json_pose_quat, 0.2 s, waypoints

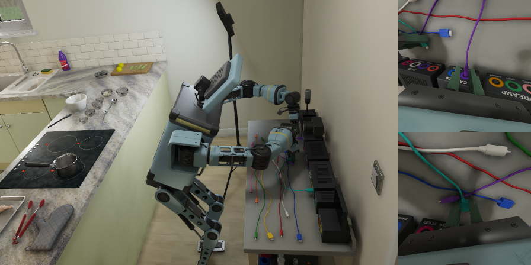R 561 77 14, 11 7 -99, -51 86 0, 20. L 604 250 79, 9 -30 -95, 20 94 -28, 20. Base. Camera 412 -1521 1239, -19 83 -53, 98 14 -13
{"right": {"position": [0.561, 0.077, 0.014], "rotation": [0.065, -0.264, 0.962, 0.020], "gripper": 0.020}, "left": {"position": [0.604, 0.250, 0.079], "rotation": [0.058, 0.094, 0.983, -0.149], "gripper": 0.020}, "base": [0.000, 0.000, 0.000]}

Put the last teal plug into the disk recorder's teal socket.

{"right": {"rotation": [0.065, -0.264, 0.962, 0.019], "gripper": 0.000}, "left": {"position": [0.589, 0.256, 0.085], "rotation": [0.046, 0.243, 0.963, -0.108]}}
